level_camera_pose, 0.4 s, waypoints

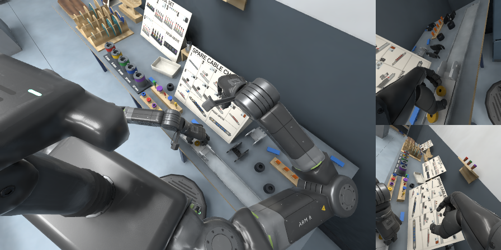R 101 486 356, -3 98 17, -18 -17 97, 22, tips 15 20 124, 15 71 125, 6 44 75, -10 40 66, -21 39 59. L 19 786 315, 0 100 0, -100 0 3, 41, tips 15 -19 124, 24 -75 125, 6 -74 125, -10 -40 66, -21 -39 58. Base. Camera 817, -3 88 46, 100 3 0
R525621339497598517482483597022t500500500i500500500m500500500r500500500l500500500 L505696329500600500400500503041t500500500i500500500m500500500r500500500l500500500 B500500500

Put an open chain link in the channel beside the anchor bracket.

Ri500502500 L505695329500600500400500504041m500499500l500500502
